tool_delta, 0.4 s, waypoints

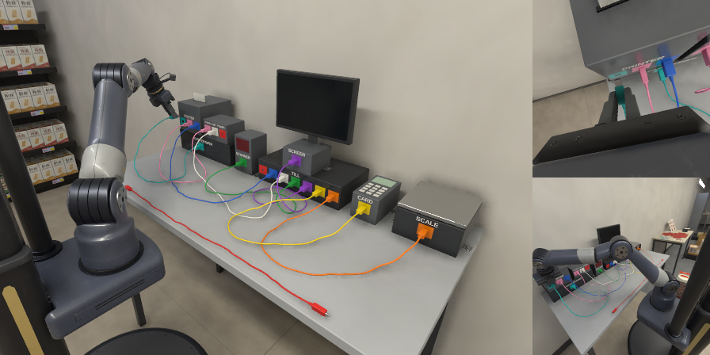R -404 376 1398, 31 88 35, 74 0 -67, 15. Base. Camera 551, 0 44 90, 100 0 0

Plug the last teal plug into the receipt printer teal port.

R494500529500500500485 B500500500
